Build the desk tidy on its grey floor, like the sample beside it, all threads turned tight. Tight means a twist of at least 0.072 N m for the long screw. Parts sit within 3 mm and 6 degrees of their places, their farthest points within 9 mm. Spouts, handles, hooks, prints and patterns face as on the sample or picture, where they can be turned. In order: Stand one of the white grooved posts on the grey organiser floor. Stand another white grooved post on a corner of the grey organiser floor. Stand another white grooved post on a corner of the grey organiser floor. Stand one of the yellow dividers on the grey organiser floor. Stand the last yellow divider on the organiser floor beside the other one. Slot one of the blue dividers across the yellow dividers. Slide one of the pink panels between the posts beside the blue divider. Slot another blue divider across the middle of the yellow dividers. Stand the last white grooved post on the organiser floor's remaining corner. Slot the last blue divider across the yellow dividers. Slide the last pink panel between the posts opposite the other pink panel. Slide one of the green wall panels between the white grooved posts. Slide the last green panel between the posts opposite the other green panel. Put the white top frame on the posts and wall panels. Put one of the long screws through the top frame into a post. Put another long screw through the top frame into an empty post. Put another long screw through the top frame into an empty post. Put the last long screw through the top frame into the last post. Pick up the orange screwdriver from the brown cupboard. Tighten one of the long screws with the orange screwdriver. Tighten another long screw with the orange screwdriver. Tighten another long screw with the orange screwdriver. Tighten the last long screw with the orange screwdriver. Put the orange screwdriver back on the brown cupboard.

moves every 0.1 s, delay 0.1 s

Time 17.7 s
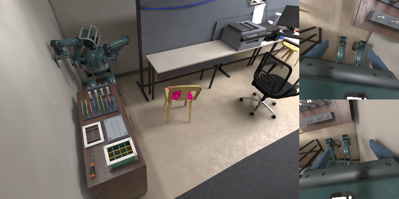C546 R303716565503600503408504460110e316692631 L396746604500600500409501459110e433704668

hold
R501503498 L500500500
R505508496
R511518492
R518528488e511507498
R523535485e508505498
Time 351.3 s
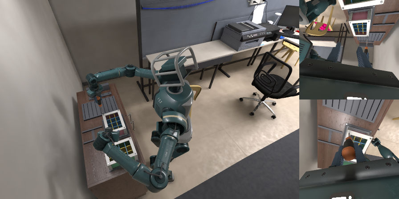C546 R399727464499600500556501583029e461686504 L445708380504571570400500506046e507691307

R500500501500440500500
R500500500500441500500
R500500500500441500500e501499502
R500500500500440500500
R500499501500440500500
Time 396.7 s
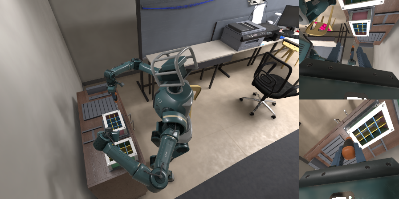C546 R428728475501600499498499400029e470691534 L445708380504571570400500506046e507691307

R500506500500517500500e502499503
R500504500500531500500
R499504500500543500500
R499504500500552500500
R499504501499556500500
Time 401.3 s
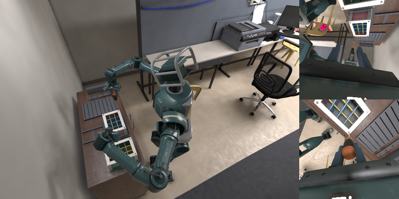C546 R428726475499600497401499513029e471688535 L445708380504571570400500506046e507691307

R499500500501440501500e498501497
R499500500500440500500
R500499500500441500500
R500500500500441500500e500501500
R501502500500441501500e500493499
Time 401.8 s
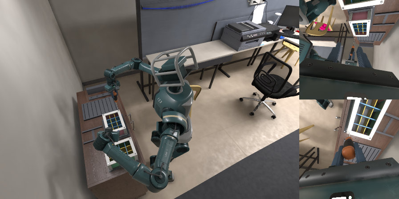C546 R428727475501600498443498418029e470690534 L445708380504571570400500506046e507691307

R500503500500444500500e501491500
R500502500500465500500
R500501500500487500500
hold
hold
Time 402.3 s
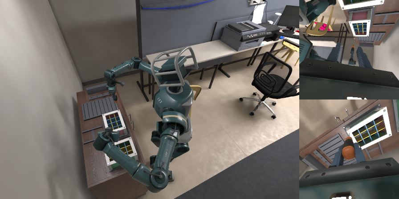C546 R428728475501600499505499400029e471688534 L445708380504571570400500506046e507691307

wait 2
R500504500500503500500
R500508500501508500500
R500506501501519500500
R500504501500531500500
R500504501500544499500
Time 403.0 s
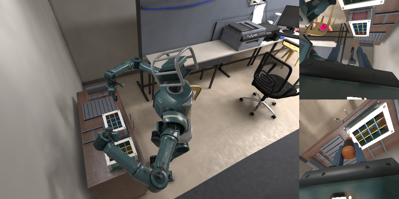C546 R428729475501600499490499400029e471689534 L446708380504571570400500506046e507691307

R500504501500553499500e501497501
R500504501500558499500e501496501
R500504501500559499500e502498503
R500504500500558500500e502499503
R500504500500555500500e501498501
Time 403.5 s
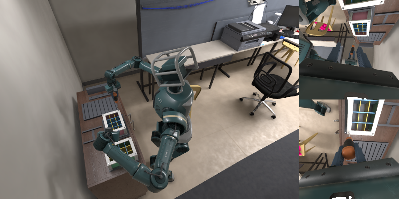C546 R428729476500600497414499449029e471688535 L446708380504571570400500506046e507691307

R500504500500542500500e501498501
R500504500500528500500
R500504500499521500500
R500504500499520500500
R500504500500520500500
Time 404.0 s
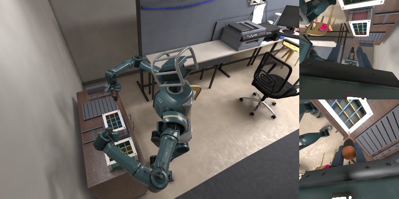C546 R428729476499600497401499513029e472686536 L446708380504571570400500506046e507691307

R500504500500520500500
R499504500500520500500
R499504500499520499500
R499504500499520500500
R500504500500520500500
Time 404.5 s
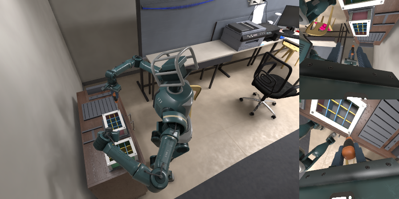C546 R428729476499600497414500551029e472686536 L446708380504571570400500506046e507691307

R500504499500520500500e501498501
R500504500500520500500e501498501
R500504500500520500500e501499501
R499504500500520500500e501499501
R499504500500520500500
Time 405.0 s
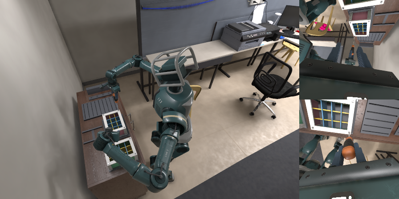C546 R429729476498600498438500578029e472685536 L446708380504571570400500506046e507691307

R500504500500520500500
R500504500500520500500
R499504500500520500500
R499504500500520500500
R500504500500520500500
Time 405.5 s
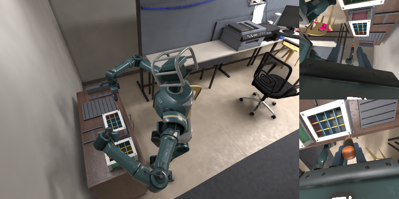C546 R429729475498600498467501594029e472684536 L446708380504571570400500506046e507691307

R500504500500520500500
R500504500500520500500
R499504500500520500500
R499504500500520500500e501497501
R500503500500520500500
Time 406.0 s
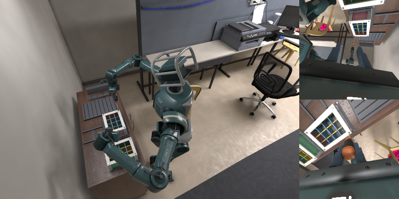C546 R428729475498600499506501600029e472684536 L445708380504571570400500506046e507691307

R501501500500520500500
R501501500500519500500
R500501500500519499500
R500501500500515499500
R500501500500510499500
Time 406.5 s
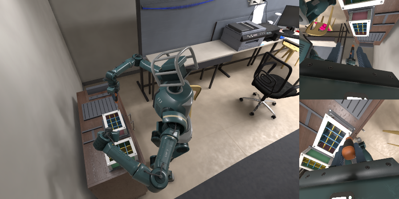C546 R428730475497600499541502591029e472683536 L445708380504571570400500506046e507691307

R500501500500507500500
R500501500500507500500
R500500500500499500500
hold
hold
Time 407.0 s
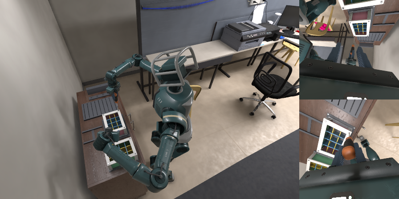C546 R428730475497600500552502586029e472683536 L445708380504571570400500506046e507691307

hold
hold
R500494500500499500500 L500501507
R500487500500498500500 L500502515
R502480497498496500500 L501504528
R505478493494495501500 L502506539500500499500
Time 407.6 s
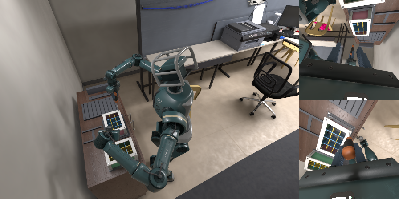C546 R428727475497600499547502588029e472682535 L445709383504571570400500506046e505690307

R510483486488492503500 L502508546500501499500
R515489480483490504500 L501507549
R519495476480489504500 L502507551e471490516
R521498474478488504500 L502507551500500499500e470489518
R521499473478488504500 L501507550e469490521
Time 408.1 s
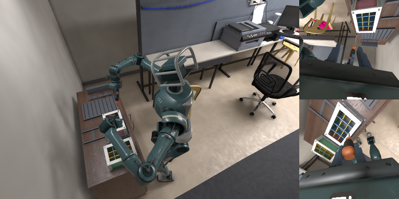C546 R434719467493597476533525591029e476684541 L446712407506571570400502507046e492687313

R521498473478488504500 L501508550501501499500e468490525
R520498474479489504500 L501507548e470493525
R518498478481490504500 L501506543e473493526
R514499484486492503500 L501505532
R509499490491495501500 L501503520500500500500
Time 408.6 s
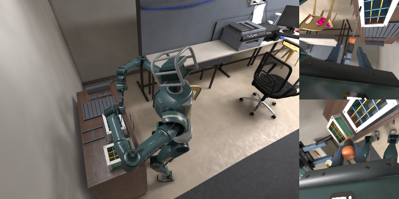C546 R444718453493580440510561579029e481695549 L447716433507571570400503507046e476682327

L500501509
R501500498499500500500
hold
hold
hold
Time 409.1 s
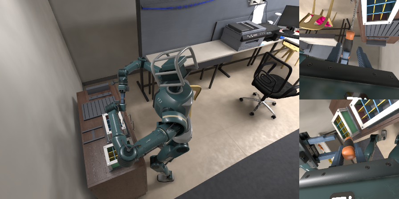C546 R447718450494574433506567574029e482698550 L447717438507571570400503507046e473681331

hold
R500500501
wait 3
L501503504
L502507509500500499500
L503513515
L502517517
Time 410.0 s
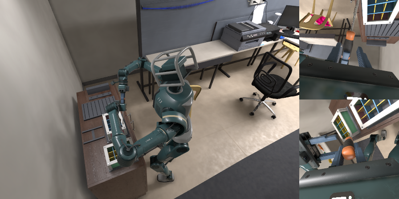C546 R447718450494575434506567574029e482698550 L448718439507571570400503507046e472681332

L502515515
L501510511
L501505505
hold
L500500500
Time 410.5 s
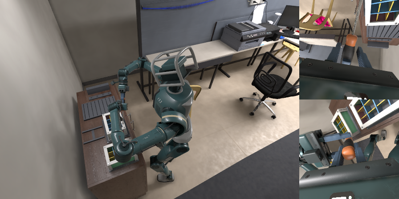C546 R447718450494575434506567574029e482698550 L449725446508571570400504507046e468683337

L500500500500499500460
L500500500500499500460
L500500500500500500460
L500500500500501500467
hold
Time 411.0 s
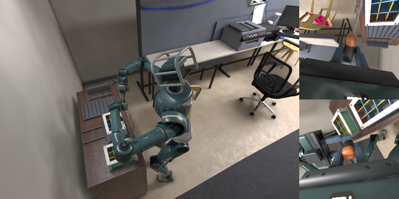C546 R447718450494575434506567574029e482698550 L449725446507571570400504507032e468682337

R500500500499499500500
Re501497502
L500500500500500500500
hold
hold
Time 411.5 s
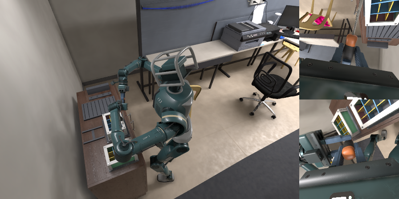C546 R447718450494574433506567574029e483697550 L449725447507571570400504506032e468682337

hold
R500500500500500500515
hold
hold
L500499500
hold
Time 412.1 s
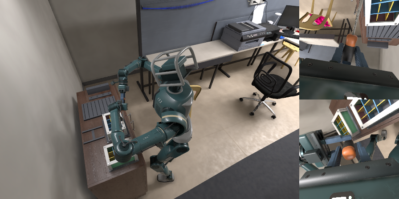C546 R447718450494574433506567574044e483697550 L449725446507571570400504507032e468682337

hold
R500497502
R500493506
R500486512 L499501498500498499500
R501478519 L496502494500494497500
R501473524 L491505488500487494500
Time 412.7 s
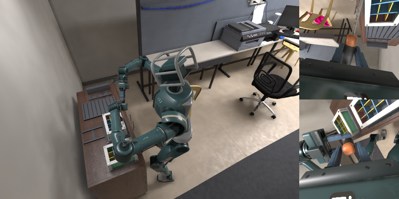C546 R447714454494574433506567574044e484696552 L448725446507571570400505504032e468682336

R501471526 L486508481500479491500
R501475522 L483511475501473489500e517494482
R501483515 L480512471501470488500e519491482
R501491508 L480512470501470487500
L480512470501470487500
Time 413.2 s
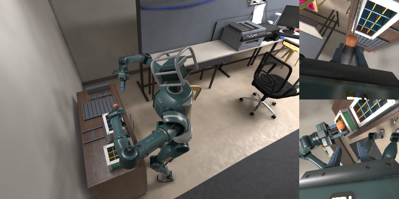C546 R448702465494574433506567574044e490692556 L440731434488571569411523461032e475680328

L480513469500469487500
L480513469500469487500
L480513469501469487500
L481513469501469487500e507493497
L481513469500469486500e504492499
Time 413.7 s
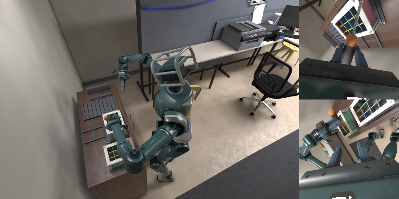C546 R448701465495574433506567574044e490692556 L429738417468575558453540421032e482678323

L481513469500469486500e502501498
L481514468501468487500e501508497
L482514468501468487500
L482513468501469487500
L483514468500469487500
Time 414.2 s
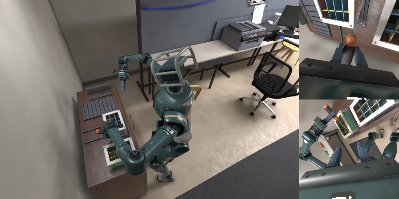C546 R448701465495574433506567574044e490692556 L418745400460584537514545412032e483678321

L484514468500469487500
L484513468501469487500
L484513468501469487500e492508504
L485514469501469487500e490506507
L485514469501469487500e489503509
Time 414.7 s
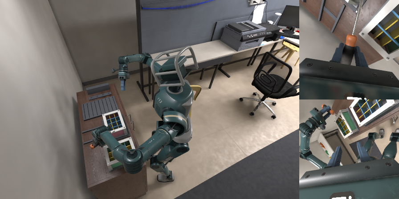C546 R448701465494574433506567574044e490692556 L410752383466593515570535438032e480680323

L485513469500469487500
L486513469500470487500
L486514470501470488500
L486518470501470488500
L486524470500469487500
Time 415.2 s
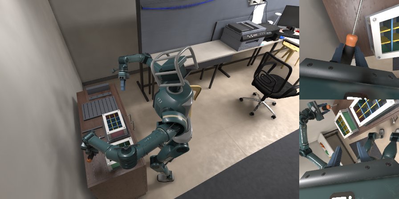C546 R448701465494574433506567574044e490692556 L402759366485599502598515488032e473683329

L488533474500473488500
L490542480500479491500
L494548487500486495500
L497548494
L499541498
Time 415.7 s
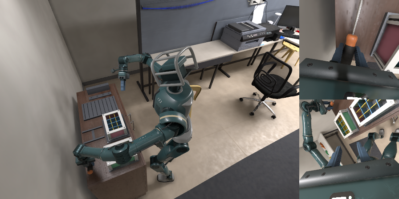C546 R448701465494574433506567574044e490692556 L397780356502600499596499527032e464695340

L500528500
L500515500
hold
hold
hold
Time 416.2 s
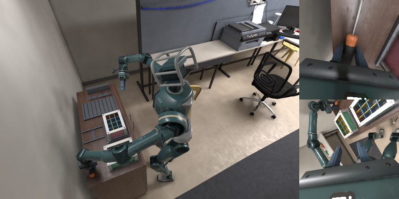C546 R448701465494574433506567574044e490692556 L397791356501600499596499527032e462704343

L500500500
hold
L500502500
L500504500
L500505500
L499504501500500501500
L499504501
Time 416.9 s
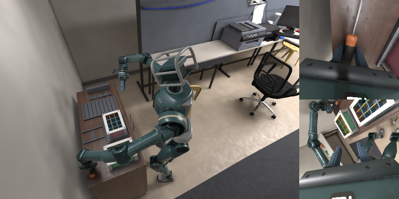C546 R448701465495574433506567574044e490692556 L397793355501600499596499527032e462705343

L500505500
L500505500
L500504500
L500503500
L500500500
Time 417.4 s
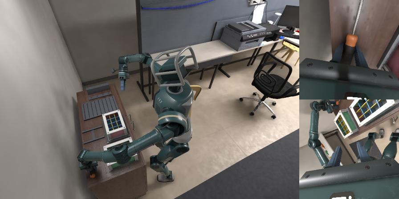C546 R448701465494574433506567574044e490692556 L396795356500600499596500527032e462706344

hold
hold
hold
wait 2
L500500500500500500512
hold
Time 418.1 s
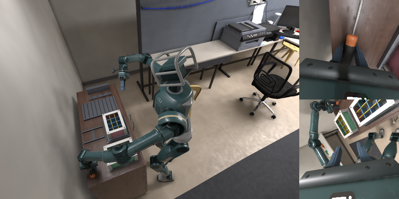C546 R448701465495574433506567574044e490692556 L396795356500600499596500527032e462706344

hold
hold
L500497500
L500492500
L500483500
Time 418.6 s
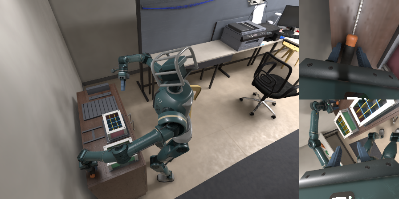C546 R448701465495574433506567574044e490692556 L396794356500600499596500527044e462706344

L500472500
L500462500
L500457500
L500455500
L500458500
